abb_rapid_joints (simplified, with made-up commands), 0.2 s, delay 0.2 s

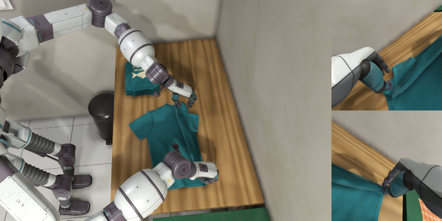R joints 72 43 -54 88 35 -61 42, 860 -271 55, 6 -1 -100, 100 -1 6, 0, tips 22 49 154, 31 66 155, 6 62 153. L joints 101 42 -97 98 39 -53 68, 817 128 77, 8 -2 -100, -99 12 -8, 29, tips 22 -33 153, 30 -83 155, 6 -82 154. Torso joints 472. Base. Camera 684 -688 1181, 2 58 -81, 100 -9 -3
T_ROB_R: MoveAbsJ [72.0,43.0,-54.2,88.3,34.9,-61.2,41.6], v10, fine, tool0;
T_ROB_R: g_MoveTo 0.0;
T_ROB_R: Set_thumb [21.9,49.0,153.8];
T_ROB_R: Set_index [30.8,66.0,155.4];
T_ROB_R: Set_middle [5.6,61.9,153.0];
T_ROB_L: MoveAbsJ [100.9,42.3,-97.3,97.6,38.8,-53.0,68.3], v10, fine, tool0;
T_ROB_L: g_MoveTo 28.6;
T_ROB_L: Set_thumb [21.7,-33.4,153.1];
T_ROB_L: Set_index [29.7,-82.7,154.6];
T_ROB_L: Set_middle [5.9,-82.2,154.3];
Set_torso [471.7];
Set_base [0.0,0.0,0.0];

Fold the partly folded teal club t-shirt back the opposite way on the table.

T_ROB_R: Set_thumb [26.9,89.5,134.0];
T_ROB_R: Set_index [28.5,38.5,142.2];
T_ROB_R: Set_middle [6.6,52.3,148.1];
T_ROB_L: MoveAbsJ [102.5,38.0,-98.2,89.5,47.3,-48.3,58.0], v200, fine, tool0;
T_ROB_L: g_MoveTo 28.5;
T_ROB_L: Set_thumb [21.6,-33.0,153.7];
T_ROB_L: Set_index [29.9,-83.3,154.9];
T_ROB_L: Set_middle [5.4,-82.9,154.4];
Set_base [-0.1,0.0,0.0];
